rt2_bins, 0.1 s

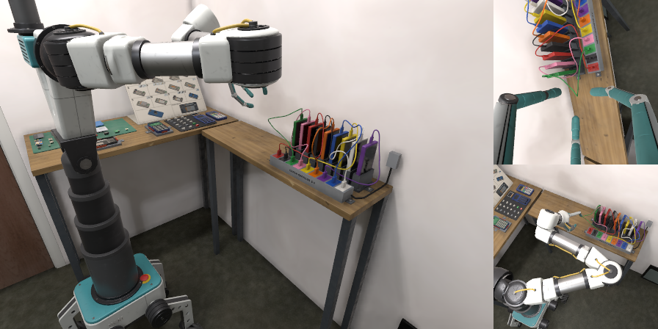R 541 -219 1112, 59 -16 -79, -51 69 -52, 59, tips 0 -36 200, 31 18 200, -31 18 200. Base. Camera -121 -925 1358, 58 66 -47, 75 -66 0

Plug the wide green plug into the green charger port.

1 128 128 128 128 128 128 169 128 128 128 128 128 128 128 128 128 128 128 128
